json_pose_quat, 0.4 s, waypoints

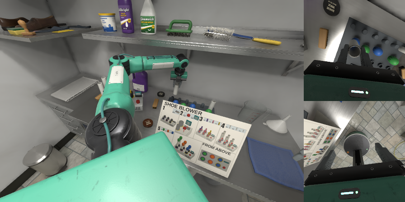R 499 -38 358, 0 0 -100, 0 -100 0, 110. L 565 639 211, 12 17 -98, 83 -56 1, 32. Base. Head 65 40. Camera 91 80 657, 32 69 -65, 91 -42 0
{"right": {"position": [0.499, -0.038, 0.358], "rotation": [0.001, 1.000, 0.000, -0.001], "gripper": 0.110}, "left": {"position": [0.565, 0.639, 0.211], "rotation": [0.047, -0.878, -0.466, -0.096], "gripper": 0.032}, "base": [0.000, 0.000, 0.000], "head": [1.133, 0.703]}

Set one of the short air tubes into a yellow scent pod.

{"right": {"rotation": [0.001, 1.000, 0.000, 0.000]}, "left": {"position": [0.438, 0.722, 0.216], "rotation": [0.050, -0.862, -0.497, -0.091], "gripper": 0.022}}
